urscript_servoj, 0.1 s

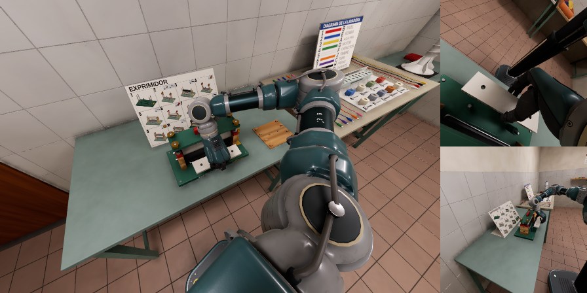R joints 92 71 -105 118 109 -94 -121, 335 -269 115, 13 -5 -99, -97 20 -13, 45, tips 14 -5 124, 22 56 126, 4 55 125, -10 40 66, -22 39 59. Torso joints 690. Base. Head -43 52. Camera 107 -57 605, 45 -42 -79, -68 -73 0
servoj([1.6142, 1.2378, -1.8411, 2.0682, 1.8960, -1.6489, -2.1123])
rq_move(135)
set_thumb([0.014, -0.005, 0.124])
set_index([0.022, 0.056, 0.126])
set_middle([0.004, 0.055, 0.125])
set_ring([-0.010, 0.040, 0.066])
set_little([-0.022, 0.039, 0.059])
set_torso([0.690])
set_base([0.000, 0.000, 0.0000])
set_head([-0.7507, 0.8997])

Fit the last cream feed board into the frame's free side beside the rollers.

servoj([1.6065, 1.2306, -1.8439, 2.0562, 1.8880, -1.6451, -2.1166])
rq_move(175)
set_thumb([0.015, 0.011, 0.125])
set_index([0.020, 0.047, 0.123])
set_middle([0.004, 0.049, 0.122])
set_little([-0.021, 0.039, 0.060])
set_base([0.000, 0.000, 0.0002])
